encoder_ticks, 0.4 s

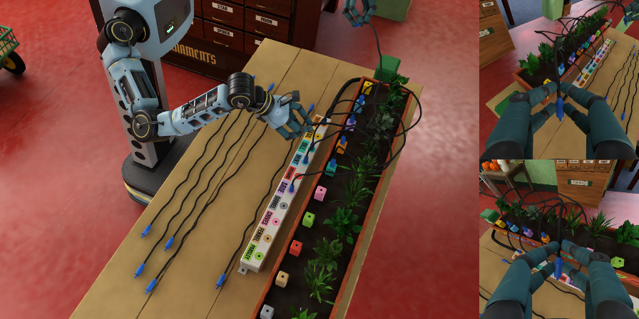R joints 54 37 -21 90 59 -80 93, 655 -240 295, 66 37 -66, 39 -91 -12, 2, tips 18 -7 132, 19 11 132, -19 11 131, -19 -13 130. L joints 73 42 -40 59 97 -81 50, 660 261 298, 40 -66 -64, -79 -60 13, 2, tips 18 8 131, 19 -10 132, -19 -11 131, -19 13 130. Torso joints 667. Base. Camera 842 -1008 1202, -26 53 -81, 90 44 0
2661,2464,1814,3071,2714,1133,3104,2,18,-7,132,19,11,132,-19,11,131,-19,-13,130,2879,2522,1588,2715,3148,1125,2619,2,18,8,131,19,-10,132,-19,-11,131,-19,13,130,667,0,0,2048

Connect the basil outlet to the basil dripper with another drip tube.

2710,2310,1703,3026,2567,1182,3218,0,18,9,124,19,-11,120,-19,-9,121,-19,6,122,2914,2418,1583,2588,3112,1205,2575,0,18,-8,124,19,12,120,-19,8,121,-19,-5,122,667,0,0,2048
